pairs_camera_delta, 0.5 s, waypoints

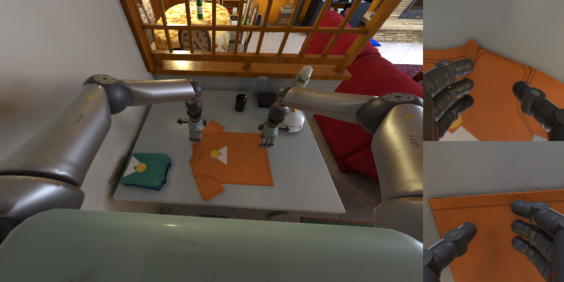R 300 -3 816, 1 56 83, -5 83 -56, 37, tips 0 -28 144, 23 27 146, 0 27 146, -23 27 146. L -79 -31 815, 0 56 83, 12 -82 55, 42, tips 0 30 145, 23 -29 147, 0 -29 147, -23 -29 147. Base. Head 3 56. Camera 722, 0 -56 -83

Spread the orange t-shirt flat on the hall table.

R: position x=+0 y=+2 z=+4 rotation rx=+0.1 ry=+0.0 rz=+0.0 grip=+4 thumb thumb_x=+0 thumb_y=-3 thumb_z=+1 index index_x=+0 index_y=+1 index_z=+0 middle middle_x=+0 middle_y=+1 middle_z=+0 ring ring_x=+0 ring_y=+1 ring_z=+0 | L: position x=-3 y=+5 z=+16 rotation rx=+0.3 ry=-2.1 rz=-3.9 grip=+1 thumb thumb_x=+0 thumb_y=+0 thumb_z=+0 index index_x=+0 index_y=+0 index_z=+0 middle middle_x=+0 middle_y=+0 middle_z=+0 ring ring_x=+0 ring_y=+0 ring_z=+0 | base forward=+0 left=+0 turn_left=+0.0
